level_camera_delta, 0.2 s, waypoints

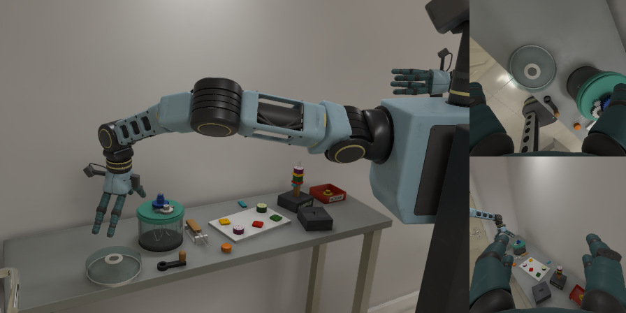R 473 171 1221, -96 7 28, 27 -2 96, 112, tips 19 -66 131, 19 66 131, -19 66 131, -19 -66 131. L -262 503 966, -3 99 11, 21 -10 97, 112, tips 19 94 113, 19 -94 113, -19 -94 113, -19 93 114. Base. Camera 648, 2 33 95, 100 -5 0

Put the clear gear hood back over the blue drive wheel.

R500500500 L488538478490480496500t500500500i500499500m500499500r500501499
